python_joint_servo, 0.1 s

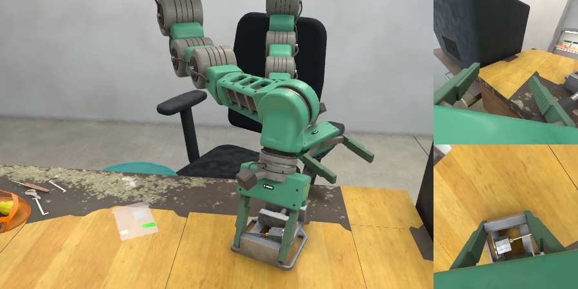R joints 22 54 28 18 17 -104 80, 659 -572 23, 12 -34 -93, -94 -34 0, 72. L joints -49 22 36 36 -59 -49 -104, 630 -257 52, 98 -16 -14, -18 -97 -17, 103. Torso joints 273. Base. Camera 1013 -986 496, -67 59 -45, 66 75 0
right.servo_j([0.382, 0.938, 0.496, 0.314, 0.291, -1.813, 1.400])
right.gripper.move(0.072)
left.servo_j([-0.860, 0.388, 0.632, 0.630, -1.033, -0.854, -1.808])
left.gripper.move(0.103)
torso.move(0.273)
base.move(0.000, 0.000, 0.000)

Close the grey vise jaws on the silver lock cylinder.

right.servo_j([0.384, 0.897, 0.507, 0.318, 0.301, -1.805, 1.415])
right.gripper.move(0.061)
left.servo_j([-0.952, 0.254, 0.730, 0.723, -0.970, -0.978, -1.835])
left.gripper.move(0.104)
torso.move(0.272)
